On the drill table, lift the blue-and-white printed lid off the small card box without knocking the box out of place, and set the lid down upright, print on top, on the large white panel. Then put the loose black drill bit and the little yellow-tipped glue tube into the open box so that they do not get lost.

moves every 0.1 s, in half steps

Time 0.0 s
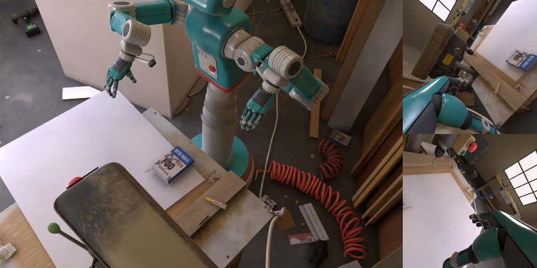C554 R447699433500600500429500430064t510492581i514569582m503570583r492570580l481569568e442682493 L534687397500600500571500570064t510508581i514431582m503430583r492430580l481431568e576692425

R501500504 L501498504
L501500502
L501508498502504499500
L504524491504512501500
L504540484509520502500
Re501500498 L498556480511528503500e492540494
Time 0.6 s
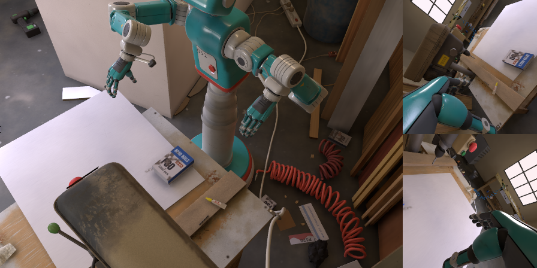C554 R447699433500600500429500430064t510492581i514569582m503570583r492570580l481569568e442682493 L535692395500600504577498564064t510508581i514431582m503430583r492430580l481431568e576696425

L489572476511536503500e482548489
L475586478510546505500e473556487
L458596483509556508500e465560487
L438602493504564513500e454558486
L416600504500570515500e442556486
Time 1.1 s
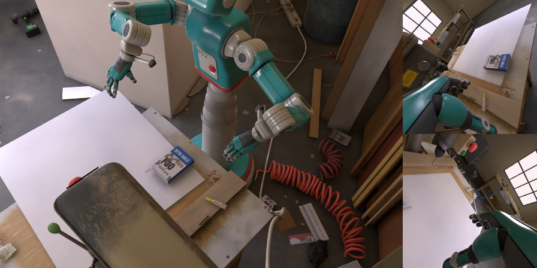C554 R447699433500600500429500430064t510492581i514569582m503570583r492570580l481569568e442682493 L526716389497599513597500524064t510508581i514431582m503430583r492430580l481431568e568711422

L399594517494576516500e428548483
L388582531490578515500e420540484
L387570539486576517500e417530487
R501498504 L393554546482572518500e418520491
L402540550482566516500e424510495
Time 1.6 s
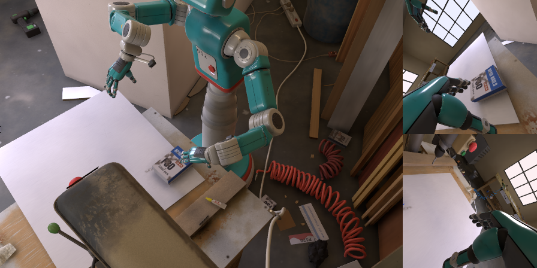C554 R447699433500600500429500430064t510492581i514569582m503570583r492570580l481569568e442682493 L497737396490599508589512456064t510508581i514431582m503430583r492430580l481431568e549721418

L418530547481558514500e432502497
L437520539484546511500e445498497
L458512529488530508500e460498499
L478506517493516504500e475498501
hold
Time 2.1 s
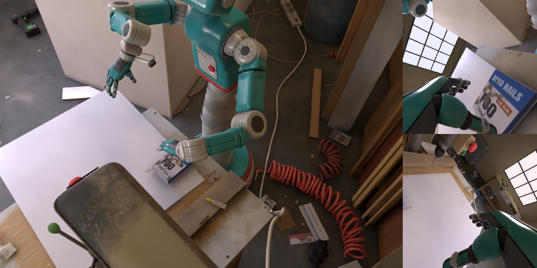C554 R447699433500600500429500430064t510492581i514569582m503570583r492570580l481569568e442682493 L481742404484599500566511426064t510508581i514431582m503430583r492430580l481431568e538721418

hold
L501498504500500500500
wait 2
L502496506
L502496508
hold
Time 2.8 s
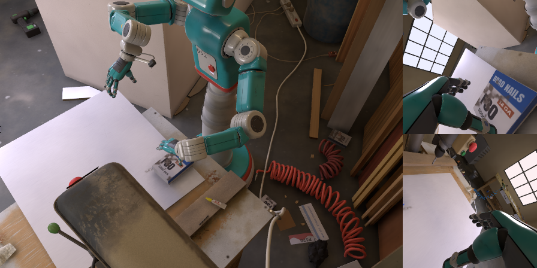C554 R447699433500600500429500430064t510492581i514569582m503570583r492570580l481569568e442682493 L481742404484599500565511425064t510508581i514431582m503430583r492430580l481431568e538721418

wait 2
Lt500501500i500499500
Lt500505498i500494497m500497498r500499499
Lt499511494i500488493m500490495r500494497l500497498
Lt500514491i500485490m500485491r500489494l500494496
Lt499512491i500486490m500486491r500487492l499489491
Lt499507493i500491492m500491493r500488491l499489490
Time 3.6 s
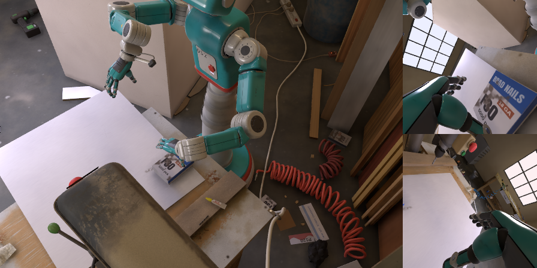C554 R447699433500600500429500430064t510492581i514569582m503570583r492570580l481569568e442682493 L481742404484599500565511425064t509521573i514418576m503417575r492420575l481426564e538721418

Li500494494
Lt501502498i500496496m500498498r500496496
Li500497496l499497497
Li500498497
Li500498497
Li500499498
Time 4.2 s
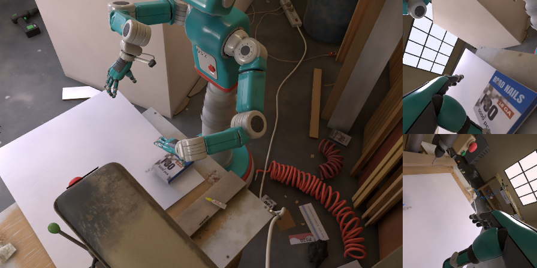C554 R447699433500600500429500430064t510492581i514569582m503570583r492570580l481569568e442682493 L481742404484599500565511425064t510525570i513414572m503412571r492412568l480418555e538721418

Li500499497
hold
hold
Li500499499
L501510502t500497503i500502502m500503502r500504503l501502503
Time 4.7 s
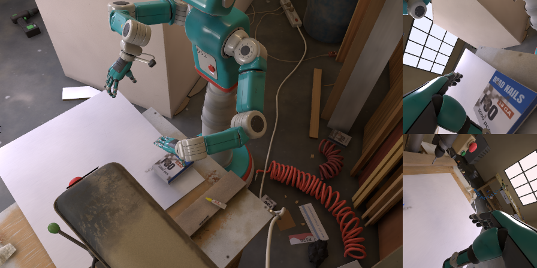C554 R447699433500600500429500430064t510492581i514569582m503570583r492570580l481569568e442682493 L481742404484599500565511425064t510525570i514412570m503412571r492412568l480417555e538721418

L501534502t500496503m500501501
L501550502t500499501i500503503m500503503r500502503
L501552502t500499500i500501501m500501500r500501501
L501546502t500496503i500503502m500502501
L501534504t500500501i500502501
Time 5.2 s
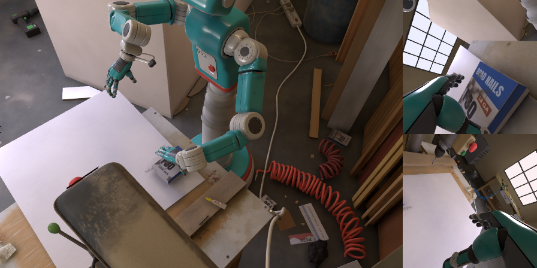C554 R447699433500600500429500430064t510492581i514569582m503570583r492570580l481569568e442682493 L481754404484599501565511425064t510521573i513416573m503415573r492416571l480420558e537725420

L501522504t500498501i500504502m500502501
Lt500502499i501500500m500501501
Lt500499500i500501500
L501498504t500501499i500498499
hold
Lt500497503i500503503m500505504r500504503l501504504
Lt500497503
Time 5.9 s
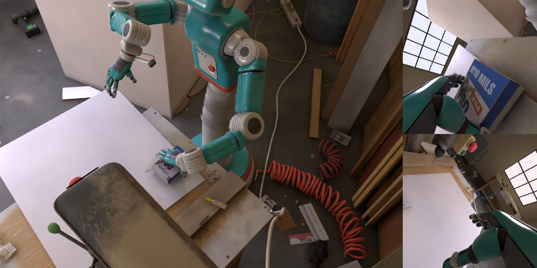C554 R447699433500600500429500430064t510492581i514569582m503570583r492570580l481569568e442682493 L481757404484599500565511425064t510520574i514418575m503419576r492418573l481421560e537726421

Lt500497503i500506504r500504503l501504504
Lt500497501i500507504m500505503r500504503l500504504
Lt500498501i500507504m500505503r500504503l500504504
Lt500497501i500501500m500505503r500505503l500504503
Lt500501500m500505503r500505503l500508505
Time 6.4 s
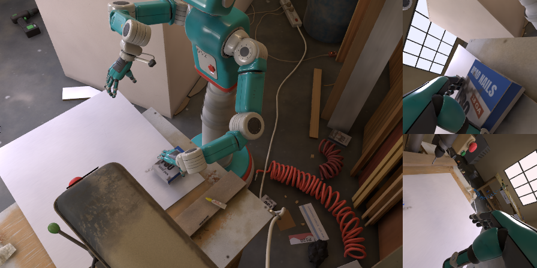C554 R447699433500600500429500430064t510492581i514569582m503570583r492570580l481569568e442682493 L481756404484599500565511425064t510516577i513424578m503426581r492424577l481428565e537726421

Lt500502498m500505502r500505503l500506504
Lm500506502r500505503
Lt500498501m500501500l500499500
Lt500492504i500502501m500502500
Lt501488505i500504502m500502500r500502501
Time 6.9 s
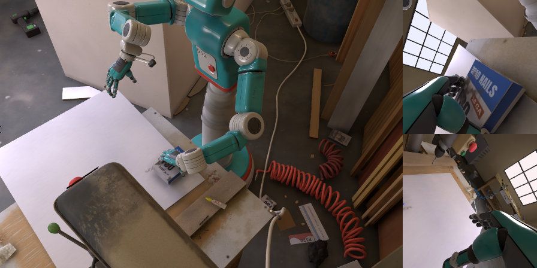C554 R447699433500600500429500430064t510492581i514569582m503570583r492570580l481569568e442682493 L481756404484599500565511425064t510514578i514424578m503428582r492428580l481432568e537726421

Lt500491504m500504501r500503501
Li500504502m500506501r500505501l500501500
L501496504m500507501
L501490504t500496501
L501486504t499496501
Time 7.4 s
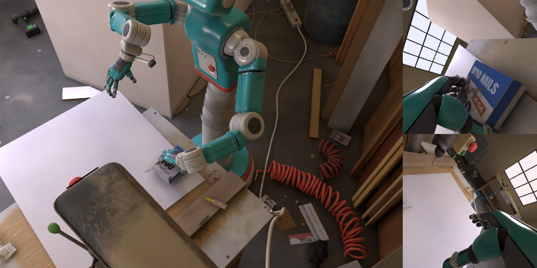C554 R447699433500600500429500430064t510492581i514569582m503570583r492570580l481569568e442682493 L481755404484599500565511425064t511511580i513426579m502429582r491430580l482434569e537726421

L501482504
L501480504t497497501
L501474504
L501468504
L501462504
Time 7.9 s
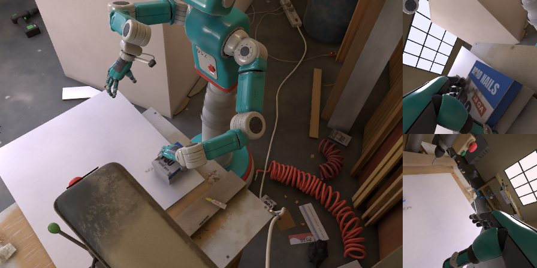C554 R447699433500600500429500430064t510492581i514569582m503570583r492570580l481569568e442682493 L481749404484599500565511425064t511511580i513426579m502429582r491429580l482434569e538724420

L501466504
hold
hold
L501498504
hold
L490498507
